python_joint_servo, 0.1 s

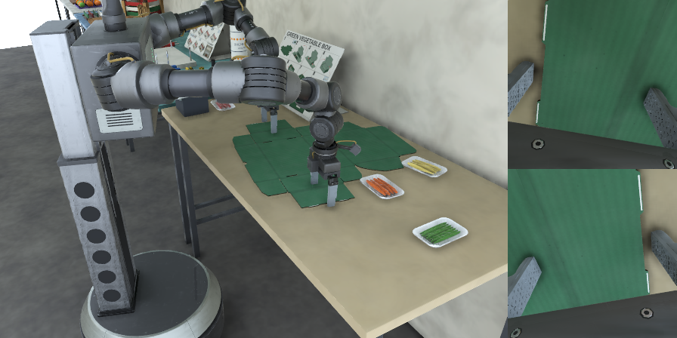R joints 100 30 -123 81 -62 14 -46, 593 -304 834, 0 3 -100, 13 -99 -3, 110. L joints 104 23 -126 101 -56 7 -6, 523 198 834, 0 -3 -100, 14 -99 3, 110. Torso joints 687. Base. Camera 269 -1344 1517, 11 86 -49, 99 -14 -3
right.servo_j([1.739, 0.528, -2.151, 1.411, -1.083, 0.237, -0.806])
right.gripper.move(0.110)
left.servo_j([1.807, 0.397, -2.200, 1.766, -0.979, 0.118, -0.097])
left.gripper.move(0.110)
torso.move(0.687)
base.move(0.000, 0.000, 0.000)

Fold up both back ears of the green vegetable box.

right.servo_j([1.735, 0.524, -2.140, 1.421, -1.081, 0.235, -0.792])
left.servo_j([1.800, 0.388, -2.189, 1.763, -0.972, 0.115, -0.087])
